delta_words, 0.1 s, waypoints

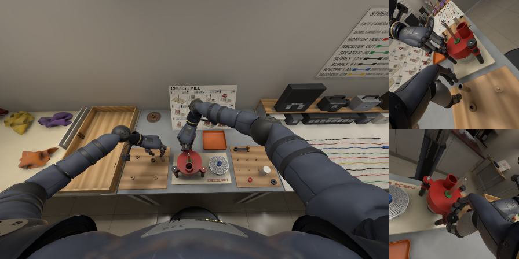R -28 639 349, -1 100 0, -49 0 -87, 32, tips 15 23 124, 24 70 125, 6 70 125, -10 40 66, -21 39 59. L -202 663 319, 0 100 0, -98 0 -18, 29, tips 15 -24 124, 24 -69 125, 7 -69 125, -10 -40 66, -21 -39 60. Base. Head 0 54. Camera 1626, 0 81 58, 100 0 0

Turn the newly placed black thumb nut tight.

R right 1 tipaway 0 close 8t501508499i500496500m500496500r500500499l500500500 L left 1 open 1t500500500i500500500m500500500r500500501l501500500 B500500501 E499500
